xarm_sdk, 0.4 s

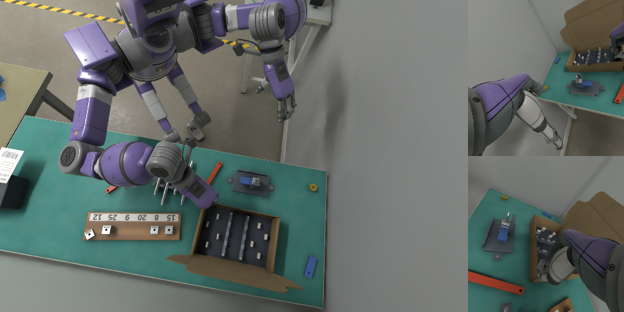R 624 -137 122, 0 0 -100, 96 27 0, 11, tips 15 28 124, 15 63 125, 7 45 64, -10 43 56. L 517 169 248, 0 0 -100, -100 0 0, 96, tips 15 12 123, 21 -106 124, 4 -106 125, -13 -107 122. Base. Camera 726 -159 801, -23 24 -94, 57 82 7
right.set_servo_cartesian([623.7, -137.5, 121.6, -179.9, -0.1, 105.8])
right.set_gripper_position(93)
right.move_thumb(15.5, 28.4, 124.0)
right.move_index(15.4, 63.0, 125.4)
right.move_middle(6.7, 44.7, 63.6)
right.move_ring(-9.9, 42.5, 56.4)
left.set_servo_cartesian([516.7, 169.1, 248.1, -180.0, 0.0, -90.0])
left.set_gripper_position(850)
left.move_thumb(15.1, 12.0, 123.1)
left.move_index(21.1, -105.7, 124.2)
left.move_middle(4.0, -106.2, 125.3)
left.move_ring(-12.5, -106.9, 121.5)
base.move(0.0, 0.0, 0.0)

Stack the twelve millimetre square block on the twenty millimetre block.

right.set_servo_cartesian([651.6, -37.3, 137.2, -180.1, -0.2, 122.3])
right.set_gripper_position(0)
right.move_thumb(17.2, 47.2, 117.6)
right.move_index(18.4, 45.4, 119.0)
right.move_middle(6.7, 44.7, 63.5)
right.move_ring(-9.9, 42.6, 56.3)
left.set_servo_cartesian([516.6, 169.0, 248.1, -180.0, 0.0, -90.0])
base.move(0.0, 0.1, 0.0)
